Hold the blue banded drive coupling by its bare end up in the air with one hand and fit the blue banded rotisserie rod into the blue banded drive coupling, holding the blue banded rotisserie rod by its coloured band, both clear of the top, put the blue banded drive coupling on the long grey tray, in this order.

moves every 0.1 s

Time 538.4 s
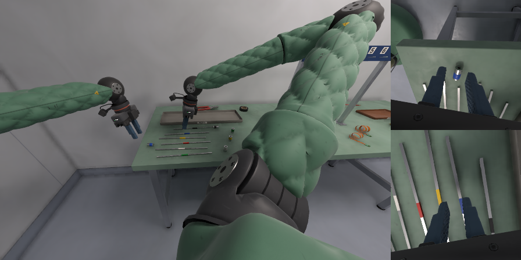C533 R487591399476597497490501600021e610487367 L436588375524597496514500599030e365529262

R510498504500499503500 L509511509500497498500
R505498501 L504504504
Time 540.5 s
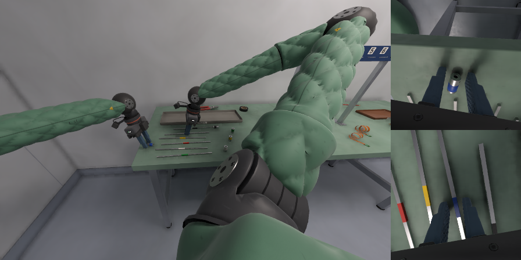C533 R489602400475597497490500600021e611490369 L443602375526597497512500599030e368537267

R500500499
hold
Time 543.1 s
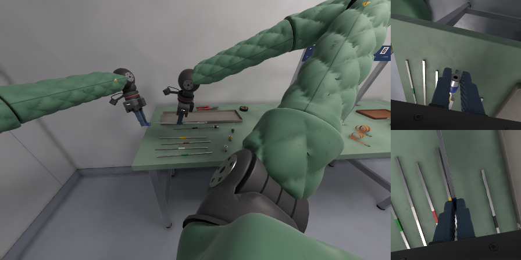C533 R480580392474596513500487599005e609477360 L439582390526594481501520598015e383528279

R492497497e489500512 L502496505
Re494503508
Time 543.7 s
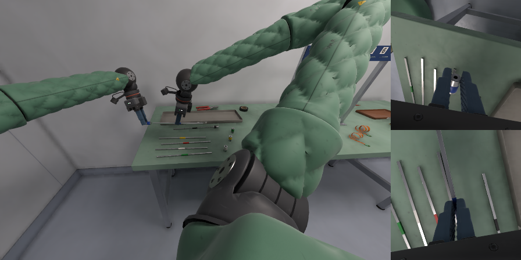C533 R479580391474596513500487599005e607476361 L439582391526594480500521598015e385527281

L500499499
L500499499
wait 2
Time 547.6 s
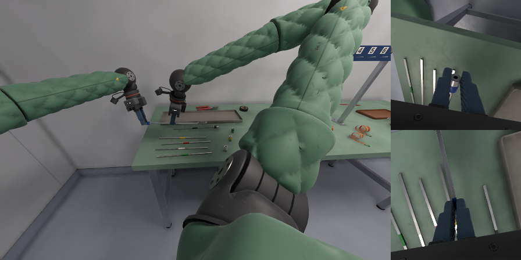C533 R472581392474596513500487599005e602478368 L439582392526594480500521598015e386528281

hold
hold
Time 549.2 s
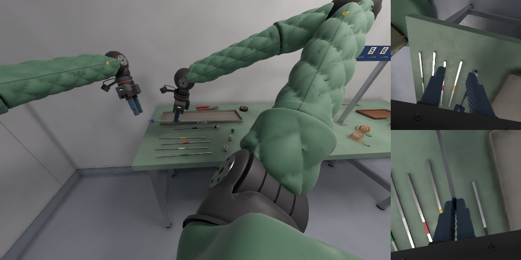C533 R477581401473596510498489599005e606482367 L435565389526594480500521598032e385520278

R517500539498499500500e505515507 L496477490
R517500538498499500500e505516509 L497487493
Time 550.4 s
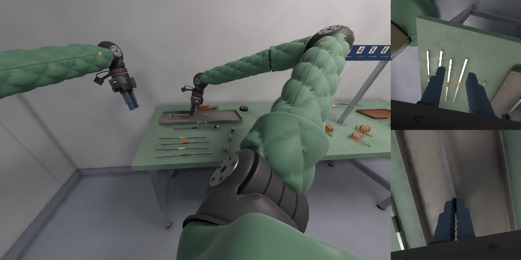C533 R495596441473596498493500600005e609499376 L434559386526594480500521598032e383516275

R501511498
R500505498
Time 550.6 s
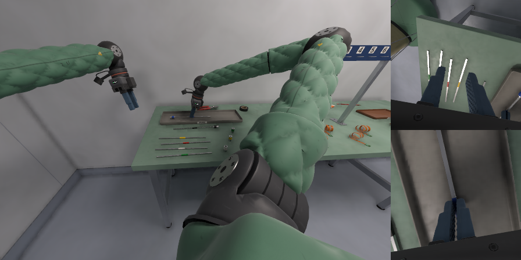C533 R495599441473596499493500600005e609500377 L434559386526594480500521598032e383516275

hold
hold
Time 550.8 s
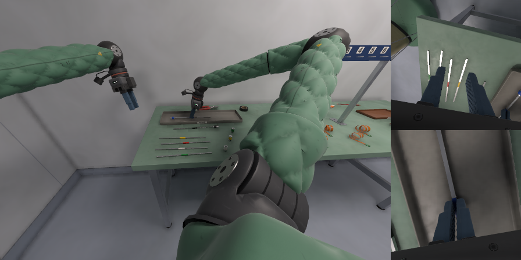C533 R495600441473596499493500600005e609500377 L434559386526594480500521598032e383516276

hold
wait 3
L501498497
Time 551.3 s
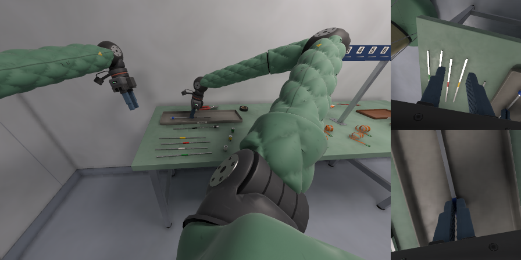C533 R495600441473596499493500600005e609500377 L434559386526594480500521598032e383516276

hold
hold
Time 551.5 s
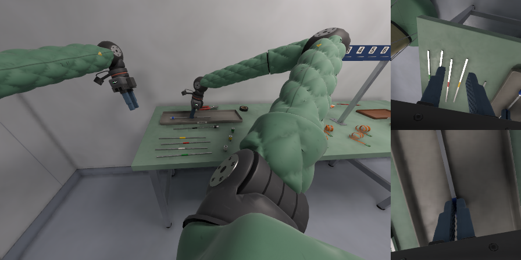C533 R495600441473596499493500600005e609500377 L434559386526594480500521598032e383516275

hold
R500498499500500500519
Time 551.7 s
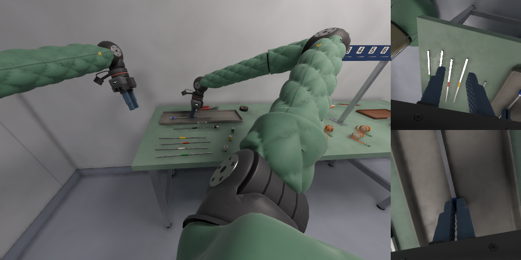C533 R495600441473596499494500600005e609500377 L434559386526594480500521598032e383516275

L501498499
hold
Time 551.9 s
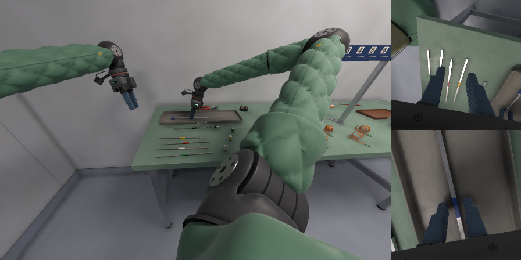C533 R495600441473596498493500600024e609500377 L434559386526594480500521598032e383516275

hold
R502493499
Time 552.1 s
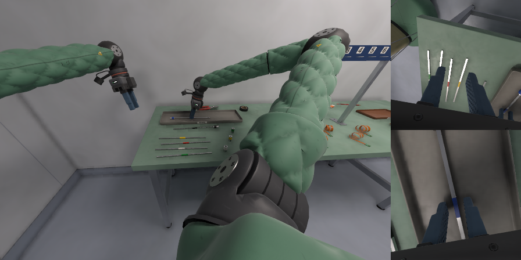C533 R495600441473596498493500600024e609500377 L434559386526594480500521598032e383516275

R503484499
R506473498
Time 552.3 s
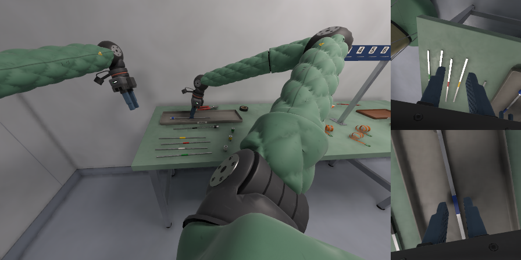C533 R495596441473596498494500600024e609499376 L434559386526594480500521598032e383516275

R509463495
R512458492e508489486
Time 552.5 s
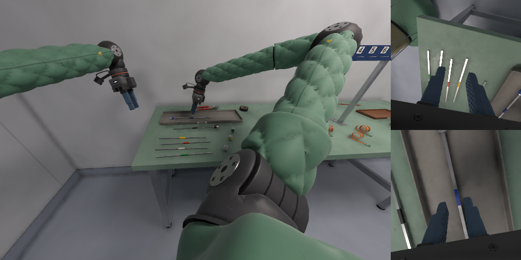C533 R497588440473596499494500600024e611497373 L434559386526594480500521598032e383516275

R513461488e508488485
R513470488e507491487
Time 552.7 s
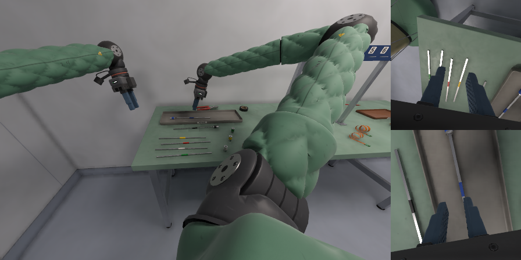C533 R500581438473596499494500600024e614493368 L434558386526594480500521598032e383516276

R510479491e505496492
R506487494
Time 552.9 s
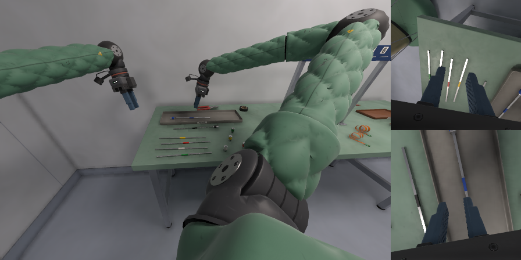C533 R502578437473596499494499600024e615491365 L434558386526594480500521598032e383516276

hold
hold
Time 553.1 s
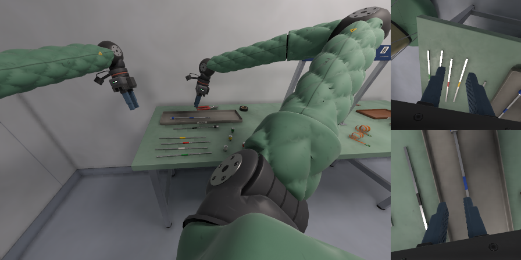C533 R502577436473596499494500600024e616491364 L434558386526594480500521598032e383516276

L500498498
hold
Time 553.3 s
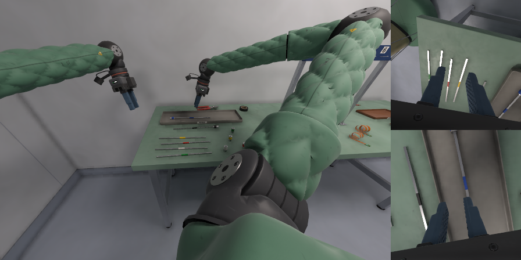C533 R502577436473596498494500600024e616491364 L434558386526594480500521598032e383516276

hold
hold
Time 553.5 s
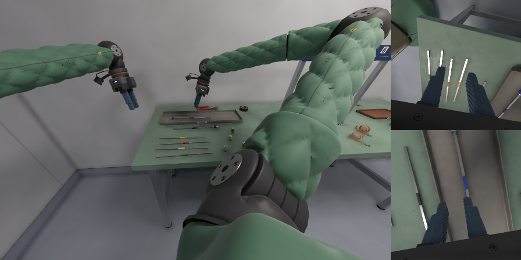C533 R502577436473596498494500600024e616491364 L434558386526594480500521598032e383516276

hold
hold
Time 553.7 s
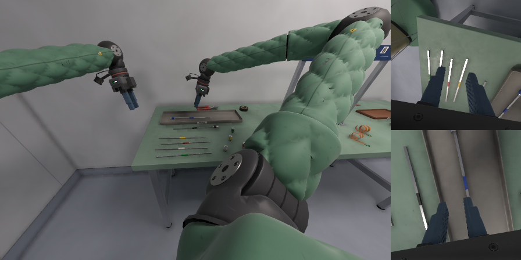C533 R502577436473596498494500600024e616491364 L434558386526594480500521598032e383516276

done
